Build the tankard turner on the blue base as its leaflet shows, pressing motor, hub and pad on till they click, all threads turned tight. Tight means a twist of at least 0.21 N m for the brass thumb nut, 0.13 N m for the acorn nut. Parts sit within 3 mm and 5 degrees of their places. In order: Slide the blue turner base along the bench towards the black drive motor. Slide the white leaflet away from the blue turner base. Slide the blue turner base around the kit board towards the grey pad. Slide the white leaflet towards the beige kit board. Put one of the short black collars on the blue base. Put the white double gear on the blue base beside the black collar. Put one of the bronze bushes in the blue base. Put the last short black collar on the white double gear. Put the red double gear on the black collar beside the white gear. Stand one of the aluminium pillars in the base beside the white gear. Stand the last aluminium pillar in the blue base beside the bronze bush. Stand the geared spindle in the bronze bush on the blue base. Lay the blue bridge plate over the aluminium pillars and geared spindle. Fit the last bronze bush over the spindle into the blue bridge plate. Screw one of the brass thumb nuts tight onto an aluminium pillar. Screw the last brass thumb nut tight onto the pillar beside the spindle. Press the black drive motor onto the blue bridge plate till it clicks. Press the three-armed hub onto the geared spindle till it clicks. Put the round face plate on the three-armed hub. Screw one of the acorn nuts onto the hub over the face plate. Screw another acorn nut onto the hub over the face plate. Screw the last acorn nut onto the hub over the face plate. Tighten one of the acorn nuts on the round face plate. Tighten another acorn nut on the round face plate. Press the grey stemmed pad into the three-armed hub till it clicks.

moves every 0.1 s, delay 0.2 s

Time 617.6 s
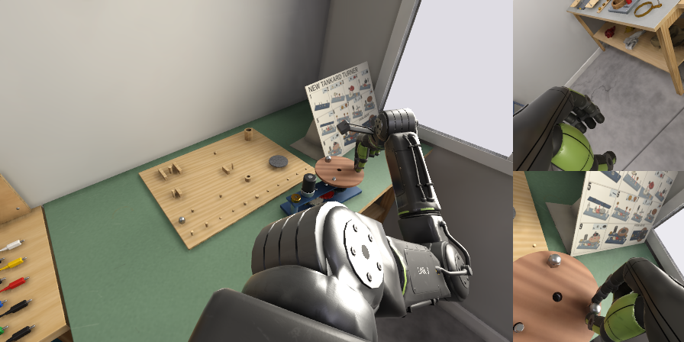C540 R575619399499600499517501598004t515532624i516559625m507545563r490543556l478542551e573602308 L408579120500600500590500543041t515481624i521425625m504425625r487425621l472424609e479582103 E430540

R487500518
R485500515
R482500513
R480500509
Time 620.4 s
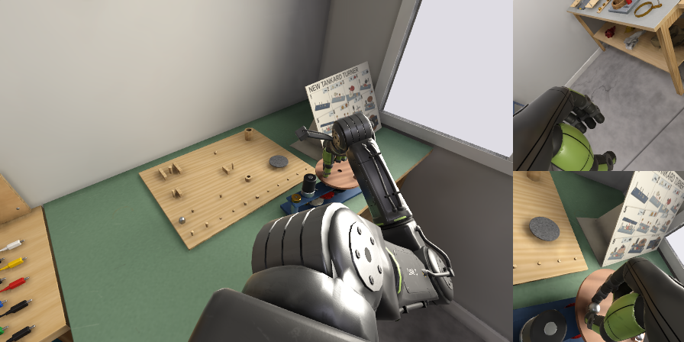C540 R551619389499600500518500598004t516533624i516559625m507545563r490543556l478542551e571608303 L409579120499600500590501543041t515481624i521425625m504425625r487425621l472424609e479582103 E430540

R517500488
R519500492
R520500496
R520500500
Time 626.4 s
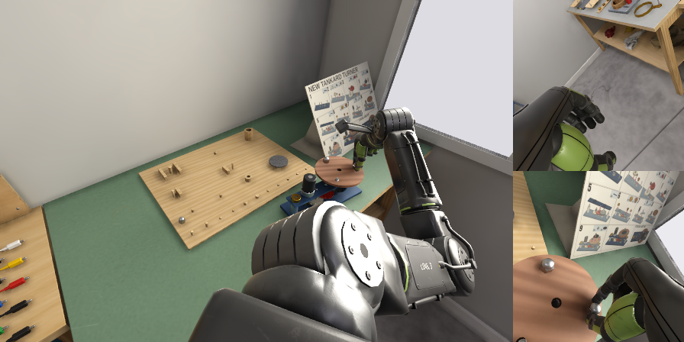C540 R574620400499600499517501598004t514533624i516559625m507545562r490543556l478542551e575601308 L408579120500600500590500543041t515481624i521425625m504425625r487425621l472424609e479582103 E430540

R484500516
R482500513
R481500509
R479500507
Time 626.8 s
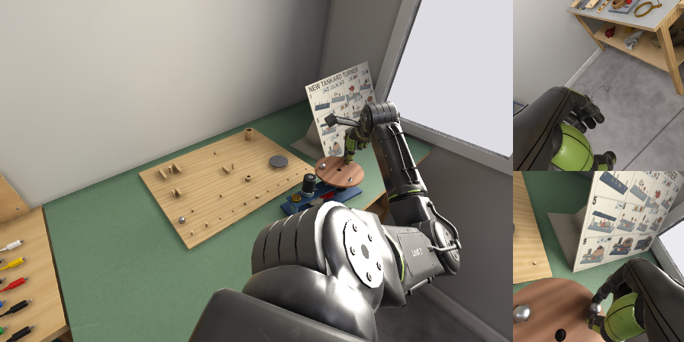C540 R568620407499600499517501598004t514533624i516559625m507545562r490543556l478542551e572599315 L408579120500600500590500543041t515481624i521425625m504425625r487425621l472424609e479581103 E430540

R478500503
R478499500
R480499496
R481500494
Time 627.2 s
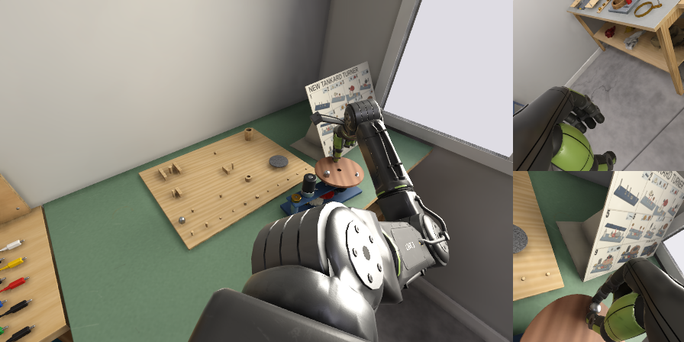C540 R560620409499600500518501598004t514533624i516559625m507545562r490543556l478542551e570600317 L408579120500600500590501543041t515481624i521425625m504425625r487425621l472424609e479582103 E430540

R486500493
R491499494
R495499497
hold
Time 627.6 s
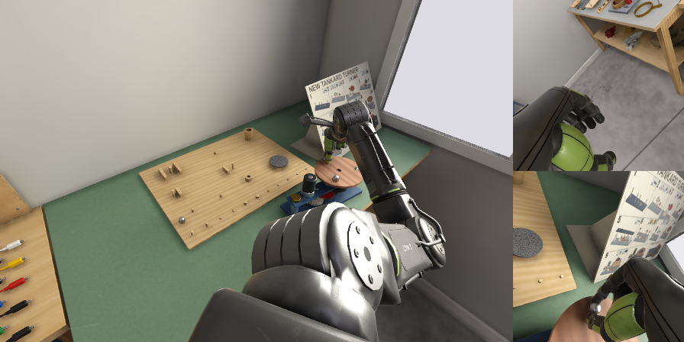C540 R554620406500600500517500598004t515533624i516559625m507545562r490543556l478542551e570602316 L408579120500600500590501543041t515481624i521425625m504425625r487425621l472424609e479582103 E430540

R499500500t505517494
hold
hold
hold
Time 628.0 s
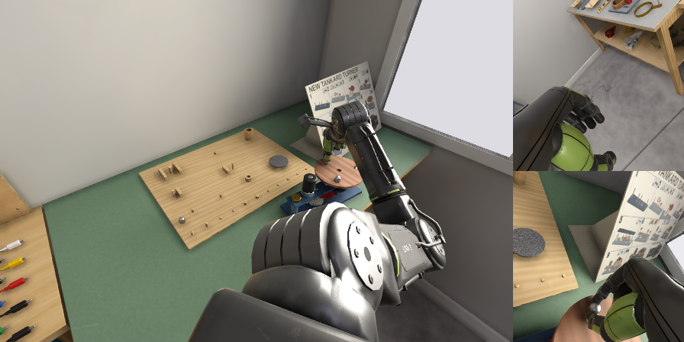C540 R553620406499600500517500598004t516533624i516559625m507545562r490543556l478542551e570602316 L408579120500600500590501543041t515481624i521425625m504425625r487425621l472424609e479582103 E430540

R496499497
R493499494
R490500490
R489500487t502516494
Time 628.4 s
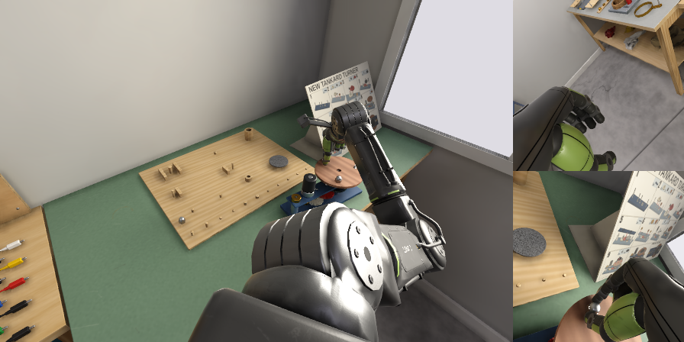C541 R552620404499600500518500598004t516533624i516559625m507545562r490543556l478542551e570602315 L408579120500600500590501543041t515481624i521425625m504425625r487425621l472424609e479582103 E430540

R490500483e504503488
R493500480
R497499479
R500499479
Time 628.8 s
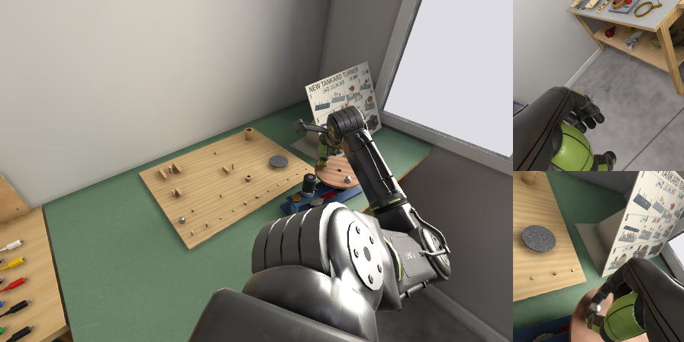C540 R549620398500600500518500598004t516533624i516559625m507545562r490543556l478542551e571604310 L408579120500600500590501543041t515481624i521425625m504425625r487425621l472424609e479582103 E430540

R504500480
R508500481
R511500483
R514500485
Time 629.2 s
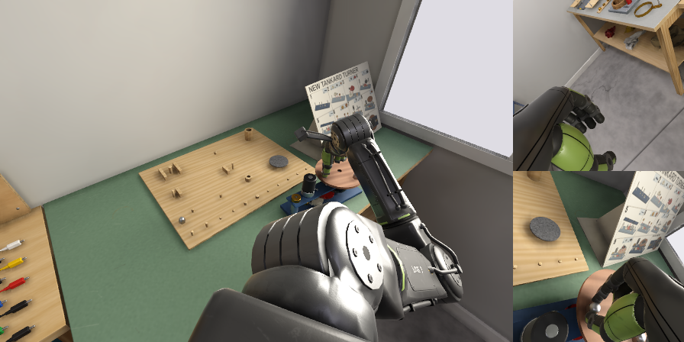C540 R551620389499600500518500598004t516533624i516559625m507545562r490543556l478542551e572606303 L409579120500600500590501543041t515481624i521425625m504425625r487425621l472424609e479582103 E430540

R517500488
R519500491
R520500495
R520500499
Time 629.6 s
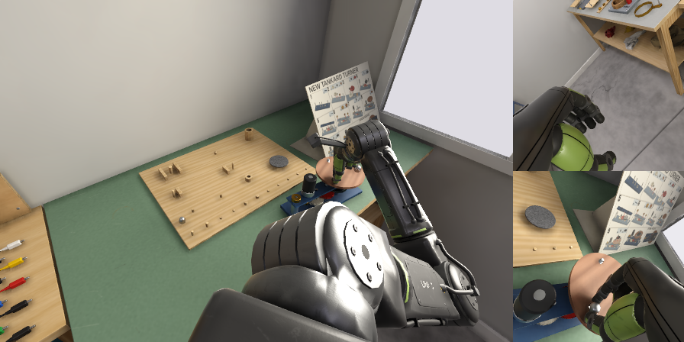C540 R558620383499600500517500598004t516533624i516559625m507545562r490543556l478542551e574607296 L409579120500600500590500543041t515481624i521425625m504425625r487425621l472424609e479582103 E430540

R520500503
R520500507
R518500510
R517500513
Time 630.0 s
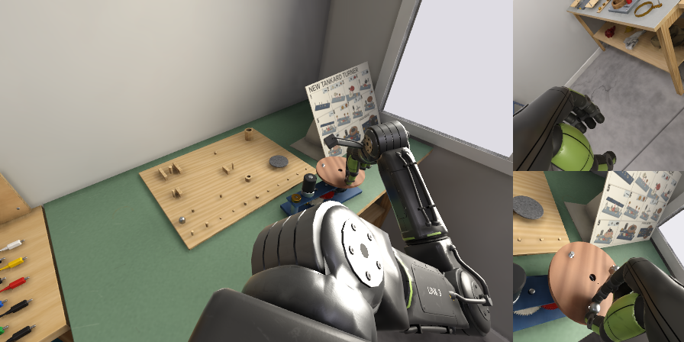C540 R567620384499600500517501598004t516533624i516559625m507545562r490543556l478542551e576605294 L408579120500600500590500543041t515481624i521425625m504425625r487425621l472424609e479582104 E430540

R514500517t501517495
R510501519
R507500520
R504500521
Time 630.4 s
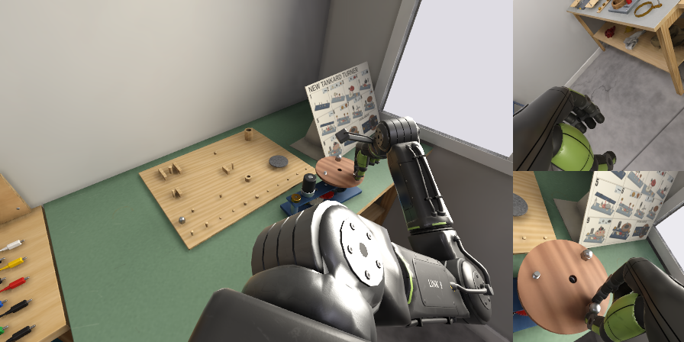C540 R574620390499600499517501598004t515532624i516559625m507545562r490543556l478542551e576602299 L408579120500600500590500543041t515481624i521425625m504425625r487425621l472424609e479582104 E430540

R500500522
R496500522
R493500521
R490500519500499500500
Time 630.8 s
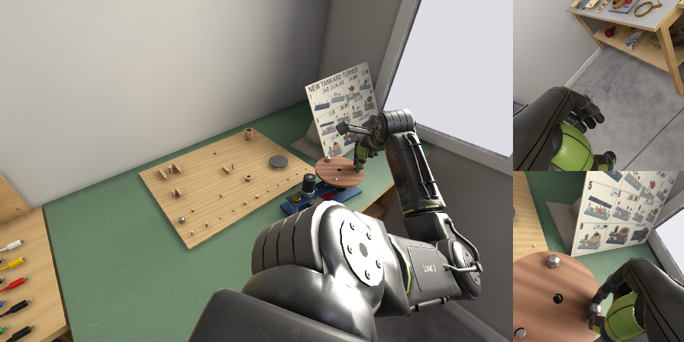C540 R575620399499600499517501598004t514533624i516559625m507545562r490543556l478542551e576600307 L408579120500600500590500543041t515481624i521425625m504425625r487425621l472424609e479582103 E430540

R486500517500497500500t505517494
R483500515500495500500
R481500512500493500500
R480500509500492500500
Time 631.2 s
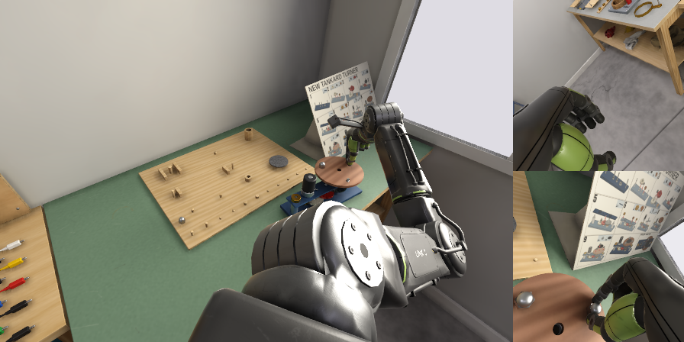C540 R569620407499600499513501599004t514533624i516559625m507545562r490543556l478542551e574598314 L408579120500600500590500543041t515481624i521425625m504425625r487425621l472424609e479581103 E430540

R479500505500491500500
R478500501500491499500
R478500497500491500500
R478500494500491500500
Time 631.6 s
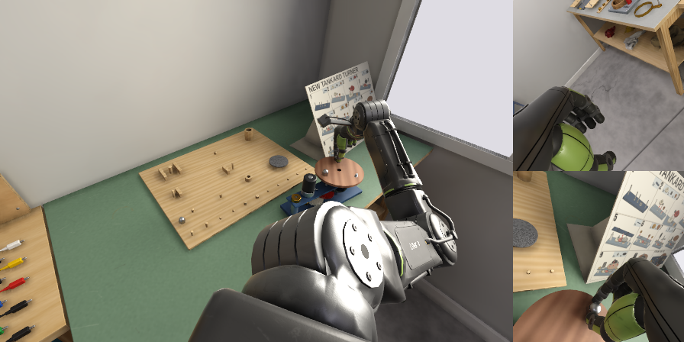C540 R561620409500600499500501600004t514533624i516559625m507545562r490543556l478542551e572598316 L408579120500600500590501543041t515481624i521425625m504425625r487425621l472424609e479582103 E430540

R481500491500491500500
R484500490500492500500
R489500490500494500500
R492500492500495500500
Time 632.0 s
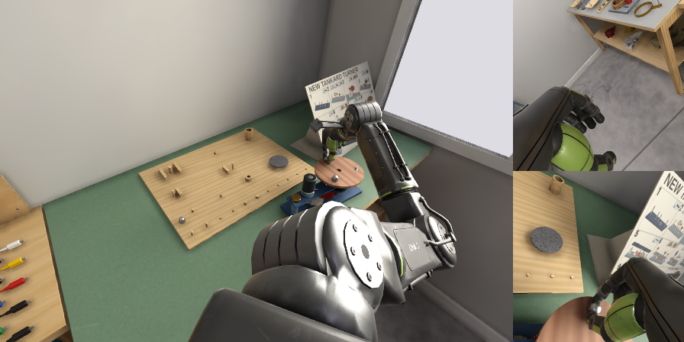C540 R553620406500600499487501599004t513533624i516559625m507545562r490543556l478542551e572599315 L408579120500600500590501543041t515481624i521425625m504425625r487425621l472424609e479582103 E430540

R496500495t507517495
hold
hold
hold
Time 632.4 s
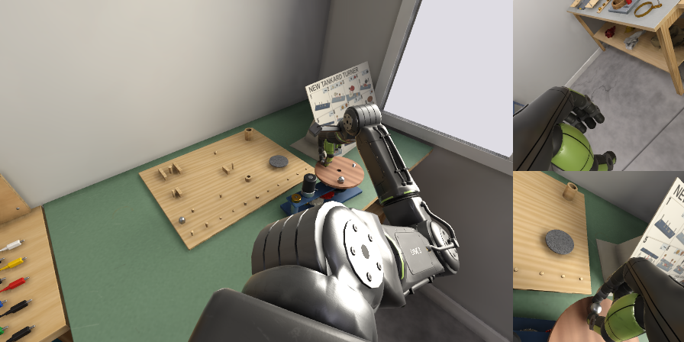C540 R551620403500600500482500598004t513533624i516559625m507545562r490543556l478542551e573600313 L408579120500600500590501543041t515481624i521425625m504425625r487425621l472424609e479582103 E430540

R499500500499506500500t508526490i504476490m500500501r500500501l500500501
R499500500500512500500t509534484i507468484
R499500500500514500500t509534483i506467483
R499499500500514500500t509535483i504466482r500501499l501500500e500500500
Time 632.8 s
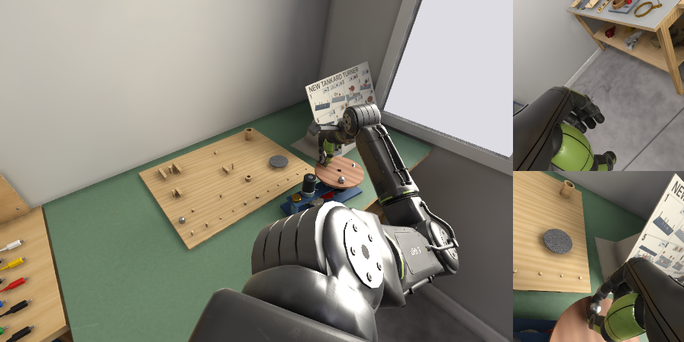C540 R551620403499600499491500600003t513534624i518559625m507545563r490543556l478542551e572601313 L409579120500600500590501543041t515481624i521425625m504425625r487425621l472424609e479582103 E430540

R499500500500515500500t511535483i506467483m500500499
R499500500500514500500
hold
R499500499499503499500
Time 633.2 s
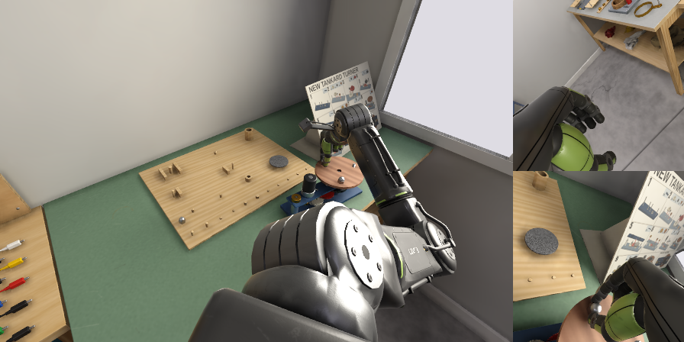C540 R551620404499600500511500599003t511534624i517559625m507545563r490543556l478542551e571601314 L409579120500600500590501543041t515481624i521425625m504425625r487425621l472424609e479582103 E430540

hold
Rt513535482
hold
R499500499499504500500
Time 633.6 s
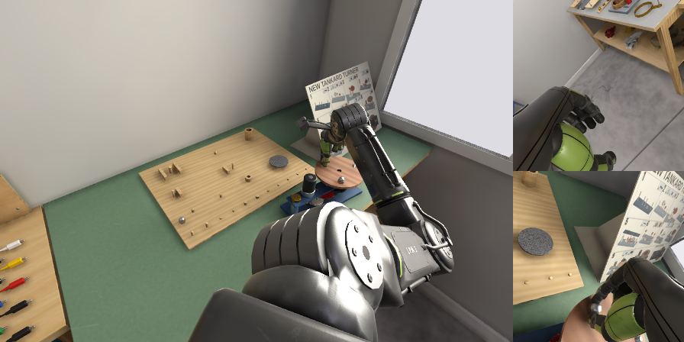C541 R551620403499600500514500599003t511534624i516559625m507545562r490543556l478542551e571601314 L409579120500600500590501543041t515481624i521425625m504425625r487425621l472424609e479582103 E430540

R499500500500508500500
R499500500500506500500
Rt514534482
R499500500499501499500
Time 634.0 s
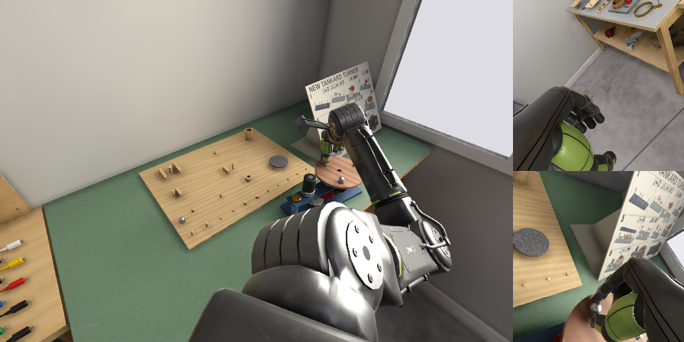C540 R551620404499600500521500598002t512535623i516559626m507545562r490543556l478542551e571602314 L409579120500600500590501543041t515481624i521425625m504425625r487425621l472424609e479582103 E430540

hold
hold
R499500499500495500500
R499501499500490500500
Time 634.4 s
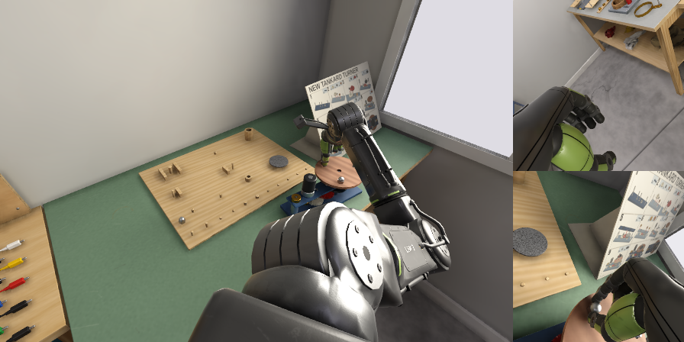C540 R551620404500600500521501598002t513535623i516560626m507545562r490543556l478542551e571601315 L409579120500600500590501543041t515481624i521425625m504425625r487425621l472424609e479582103 E430540

R499501500500488500500t514533483
R498501500500487500500t509532484
R498501500500487500500
R500501500500489500500t492515493i505477486
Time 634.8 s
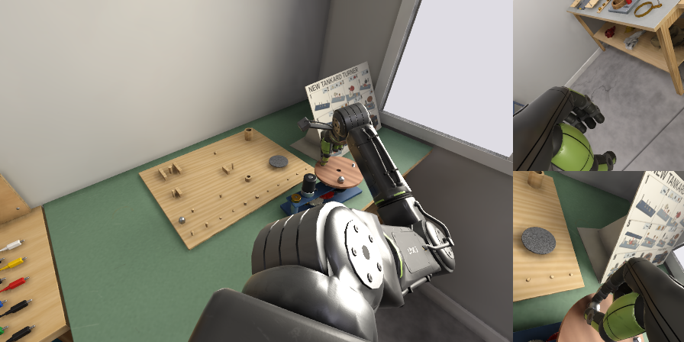C540 R551620404499600500504500600000t528551617i518547622m507545562r490543556l478542551e572601314 L409579120500600500590500543041t515481624i521425625m504425625r487425621l472424609e479582103 E430540

R500499501500493500500t491511495i503484490
Rt486485509i497512507m499499512r500497510l501497508
Rt487486508
Ri498508505l500498507
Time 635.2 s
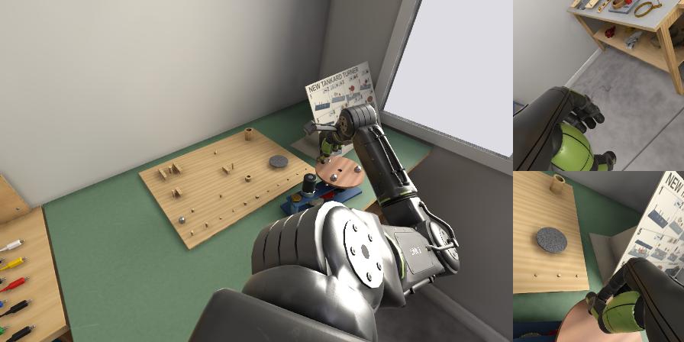C540 R551620403500600499494501600000t528553617i518543621m507544564r490542558l479541552e573600313 L409579120499600500590501543041t515481624i521425625m504425625r487425621l472424609e479582103 E430540

Rt487490505i499503502
Rt488492504
Ri499503501
Rt490493501i500498499m500500498r500500498l501500499
